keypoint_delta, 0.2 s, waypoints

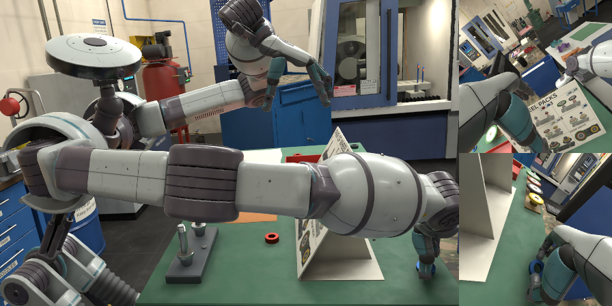R 391 537 745, 0 100 0, 48 0 88, 19, tips 24 30 134, 26 84 135, 9 55 79. L 147 151 911, 0 100 0, -99 0 13, 119, tips 21 14 152, 30 -130 154, 6 -130 154. Base. Camera 546, -3 28 96, 99 11 0

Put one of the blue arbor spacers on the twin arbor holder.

R500490500507499513493499487t501503499i500497499m500500501 L500500500 B500500500
